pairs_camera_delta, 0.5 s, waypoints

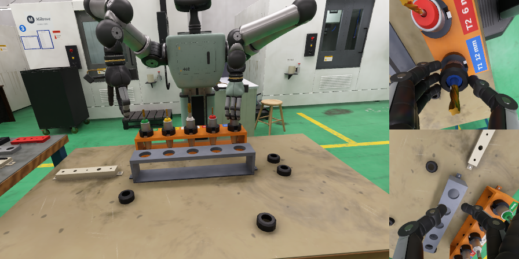R -232 -61 689, 6 93 36, -51 -28 81, 23, tips 0 -21 145, 23 103 129, 0 20 147, -23 103 129. L 180 -69 928, 4 93 37, 37 -36 86, 46, tips 0 33 145, 23 -29 147, 0 -31 147, -23 -29 147. Base. Camera 450, -5 -93 -36

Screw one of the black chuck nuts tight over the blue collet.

R: position x=+0 y=+0 z=+0 rotation rx=+0.0 ry=+0.0 rz=+0.1 thumb thumb_x=+0 thumb_y=+0 thumb_z=+0 index index_x=+0 index_y=+0 index_z=+0 middle middle_x=+0 middle_y=+0 middle_z=+0 ring ring_x=+0 ring_y=+0 ring_z=+0 | L: position x=+0 y=+0 z=+1 rotation rx=+1.2 ry=+30.8 rz=+12.0 grip=-18 thumb thumb_x=+0 thumb_y=-16 thumb_z=-4 index index_x=+0 index_y=+8 index_z=-2 middle middle_x=+0 middle_y=+11 middle_z=-2 ring ring_x=+0 ring_y=+8 ring_z=-2 | base forward=+0 left=+0 turn_left=+0.0
